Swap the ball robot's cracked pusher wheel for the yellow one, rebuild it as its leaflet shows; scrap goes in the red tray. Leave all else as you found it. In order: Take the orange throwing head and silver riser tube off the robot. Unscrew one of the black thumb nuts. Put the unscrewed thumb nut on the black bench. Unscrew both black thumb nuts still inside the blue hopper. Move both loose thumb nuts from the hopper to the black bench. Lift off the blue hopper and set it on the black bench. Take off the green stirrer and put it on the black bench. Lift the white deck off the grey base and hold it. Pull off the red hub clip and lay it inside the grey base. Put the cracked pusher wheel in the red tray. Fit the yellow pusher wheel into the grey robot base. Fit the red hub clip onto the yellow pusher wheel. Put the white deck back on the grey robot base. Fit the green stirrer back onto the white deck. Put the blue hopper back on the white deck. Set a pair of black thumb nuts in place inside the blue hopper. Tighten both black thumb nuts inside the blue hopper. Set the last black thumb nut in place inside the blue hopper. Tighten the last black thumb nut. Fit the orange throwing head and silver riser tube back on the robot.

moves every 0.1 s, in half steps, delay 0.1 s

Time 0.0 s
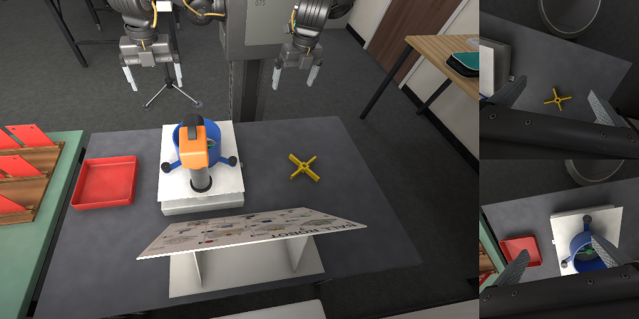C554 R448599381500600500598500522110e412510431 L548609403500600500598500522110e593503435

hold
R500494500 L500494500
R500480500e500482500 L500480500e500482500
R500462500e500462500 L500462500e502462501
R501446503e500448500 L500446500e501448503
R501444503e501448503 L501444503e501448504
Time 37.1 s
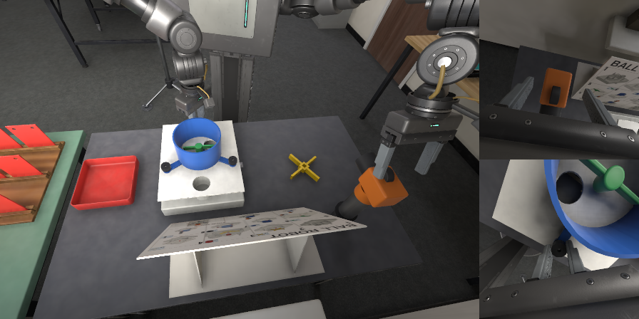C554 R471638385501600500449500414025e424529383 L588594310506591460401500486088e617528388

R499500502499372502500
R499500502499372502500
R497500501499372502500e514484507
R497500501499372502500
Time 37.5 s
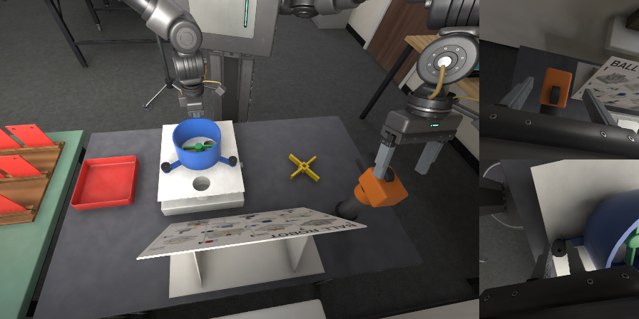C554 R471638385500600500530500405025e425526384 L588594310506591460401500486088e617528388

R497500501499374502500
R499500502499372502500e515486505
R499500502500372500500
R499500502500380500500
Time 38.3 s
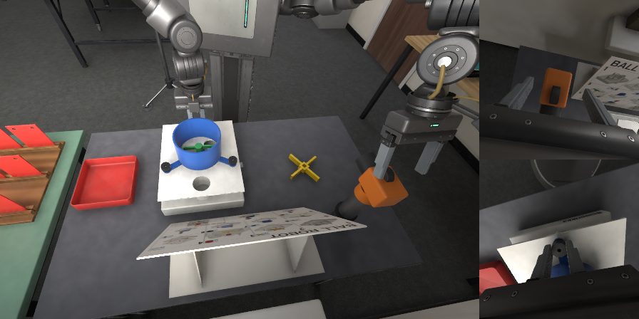C554 R471638385500600500599500514025e429522386 L588594310506591460401500486088e617528388

R500500500500506500515
R500500500499518502500e506498500
R500500500499556502500
R500500500498596499500e496502499
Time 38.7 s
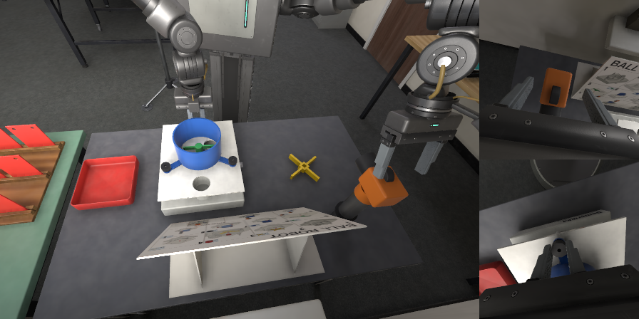C554 R471638385500600500600500510030e429523386 L588594310506591460401500486088e617528388

R500500500498620499500
R498500499498628499500
R500500500500628500500
R500500500501630498500e489516494
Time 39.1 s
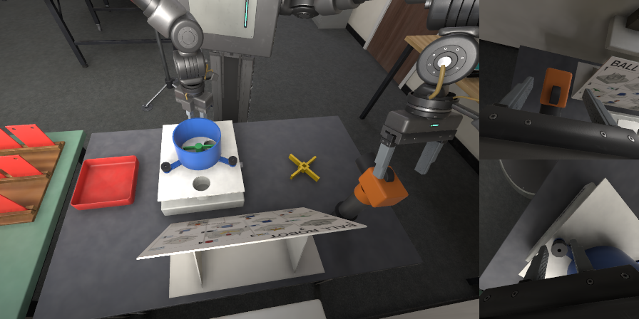C554 R471638385499600499583500445040e428524385 L588594310506591460401500486088e617528388

R500500500501628498500
R499500502498628499500
R499500502498628499500
R500498500500628500500e492508497
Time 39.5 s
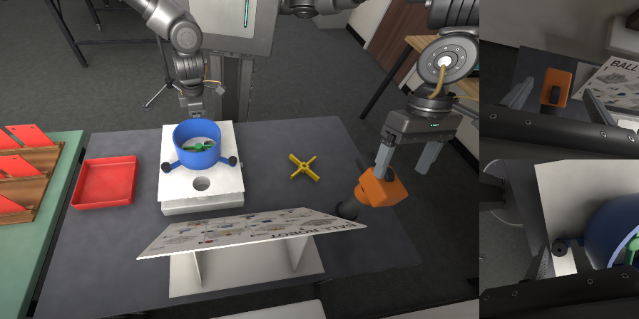C554 R471638385500600500525500403040e425527384 L588594310506591460401500486088e617528388

R498500499500626500500
R500500500500626500500
R502500501498628499500
R500500500500630500500e493512495
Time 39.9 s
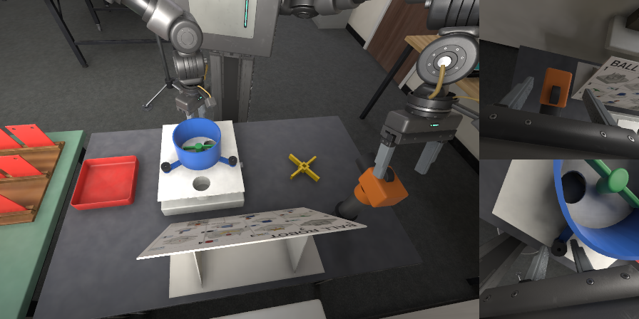C554 R471638385500600500437500422040e424529383 L588594310506591460401500486088e617528388

R500500500500628500500
R499500502500628500500
R499500502498628499500e492512497
R500500500498628499500
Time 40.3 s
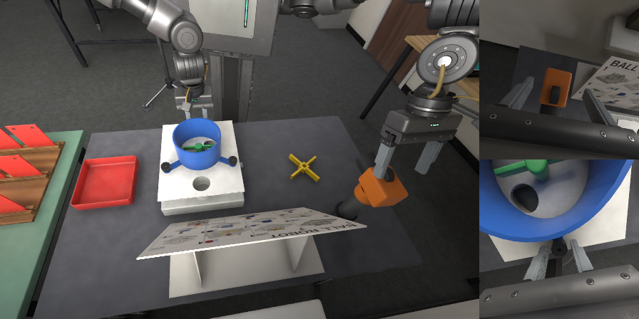C554 R471638385500600500400500495040e422532382 L588594310506591460401500486088e617528388

R500500500500626500500
R500500500500628500500e493512495
R500500500500626500500
R498500499498628499500
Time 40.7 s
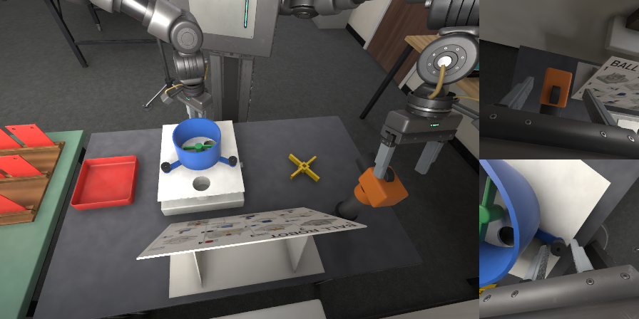C554 R471638386500600500429500570040e420534382 L588594310506591460401500486088e617528388

R500500500498626499500e491510497
R500500500500628500500
R500500500500628500500
R500500500501628498500e492512497
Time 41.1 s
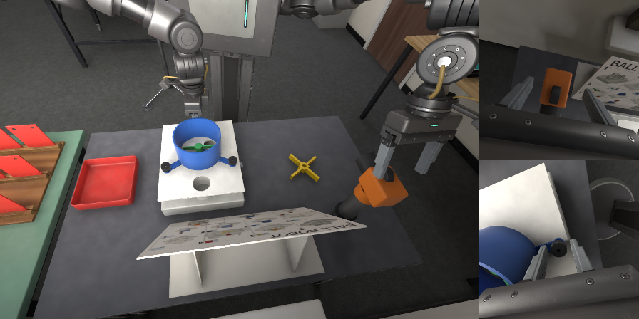C554 R471638385500600499504501600040e419536381 L588594310506591460401500486088e617528388

R500500500498628499500
R499500502500620500500
R499500502500580500500
hold
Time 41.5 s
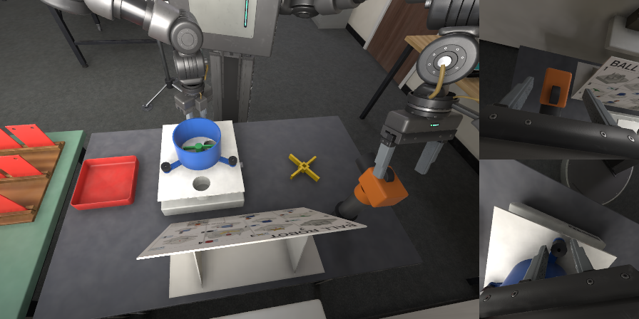C554 R471638385500600500576501565040e418539381 L588594310506591460401500486088e617528388

hold
R500500500500500500500
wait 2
R499500502501494498460
R499498502501482498500
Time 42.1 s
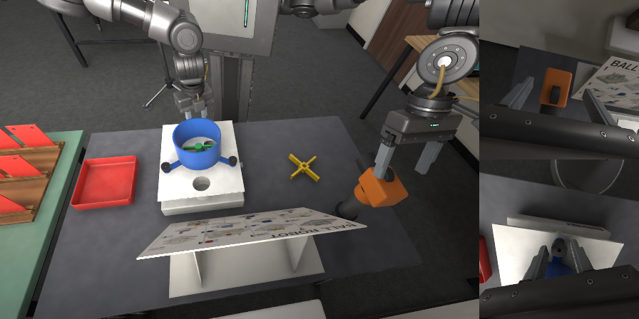C554 R471638385500600500586501551040e418540380 L588594310506591460401500486088e617528388

R500498500500444500500
R500498500500406500500e509488503
R502498501500378500500
R502498501500374500500e507478505
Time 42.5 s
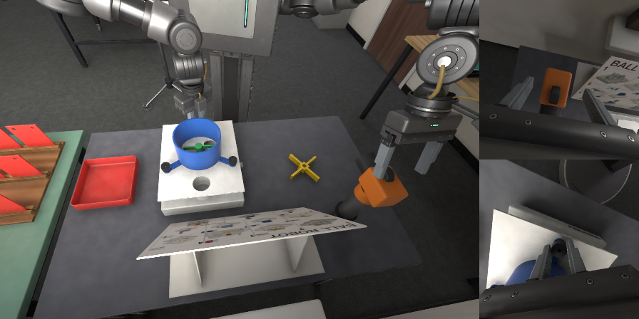C554 R471638385500600500566500576026e418539381 L588594310506591460401500486088e617528388

R502498501500372500500
R502498501500372500500
R501498503500372500500
R501498503500374500500e511486504
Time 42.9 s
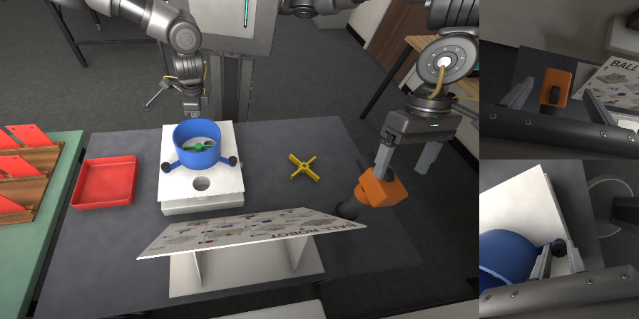C554 R471638385500600500499500600026e419536381 L588594310506591460401500486088e617528388

R501498503500372500500
R501498503500372500500
R501498503500372500500e507482505
R501498503500372500500
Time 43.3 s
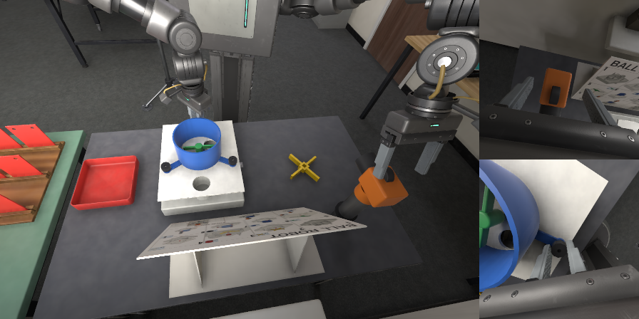C554 R471638385500600500419500559026e420534382 L588594310506591460401500486088e617528388

R501498504500372500500
R501498504500372500500e507482505
R501498504500374500500
R499498504500374500500
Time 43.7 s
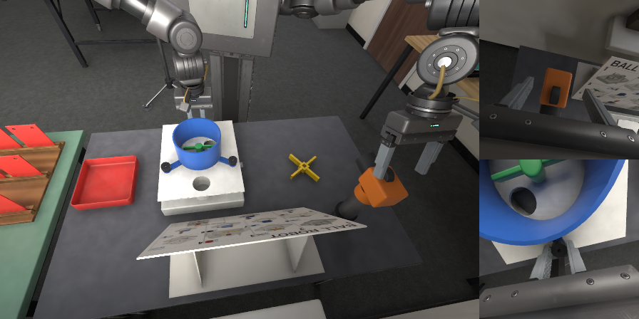C554 R471638385500600500402500479026e422531383 L588594310506591460401500486088e617528388

R499498504500372500500
R499498504500372500500e509484505
R499498504500372500500
R499498504500372500500
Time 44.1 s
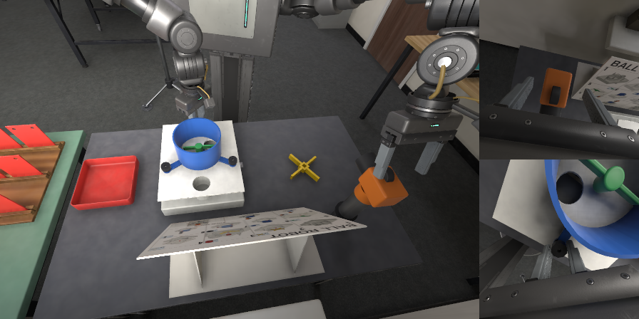C554 R471638385500600500449500414026e423529383 L588594310506591460401500486088e617528388

R497498503500374500500e511484506
R497498501500374500500
R497498501500374500500
R497498501500372500500
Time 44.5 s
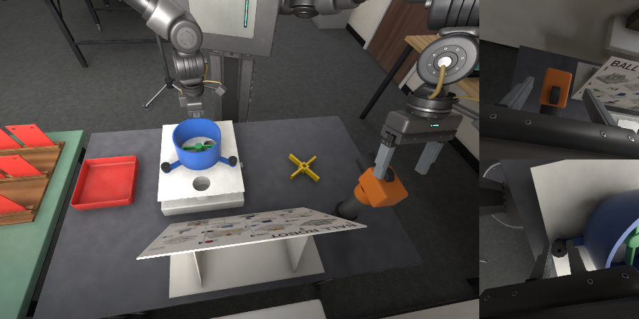C554 R471638385500600500530500404026e426526384 L588594310506591460401500486088e617528388

R497498501500372500500e512484508
R497498501500372500500
R498498499498372499500
R500498500500382500500
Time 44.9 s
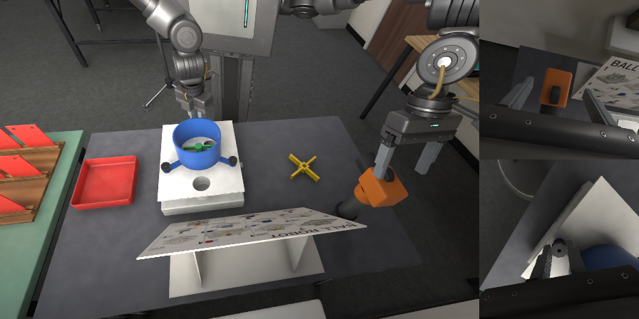C554 R471638385500600500591500459026e428524386 L588594310506591460401500486088e617528388

R500498500500418500500e509488505
hold
R500498500
hold
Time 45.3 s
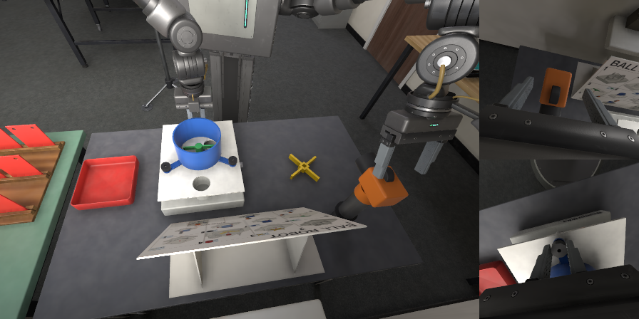C554 R471638385500600500599500513026e429522386 L588594310506591460401500486088e617528388

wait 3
R500496500
hold
hold
R500496500498504499513
R500496500498518499500
R500496500500556500500
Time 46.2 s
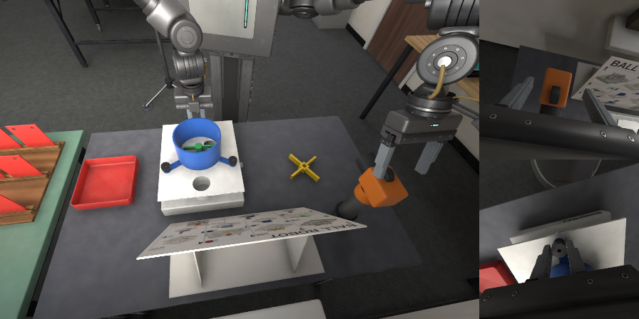C554 R471638385500600500599500512026e429522386 L588594310506591460401500486088e617528388

R500496500501594498500
R500500500501620498500e489512494
R500502500500628500500
R500502500500628500500
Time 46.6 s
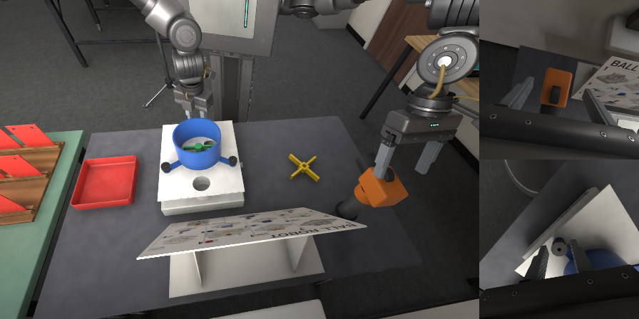C554 R471638385500600500588500453039e427523386 L588594310506591460401500486088e617528388

R501500503500626500500
R500498500500626500500e489510496
R498500499500628500500
R500500500500628500500
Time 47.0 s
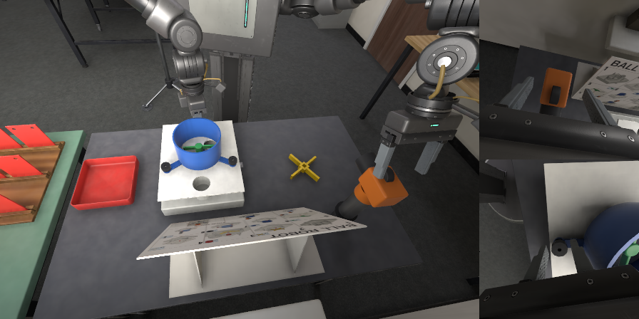C554 R471638385500600500525500403039e425526384 L588594310506591460401500486088e617528388

R500500500500628500500e489508496
R500500500500628500500
R500500500500628500500
R499500502500628500500e491512495
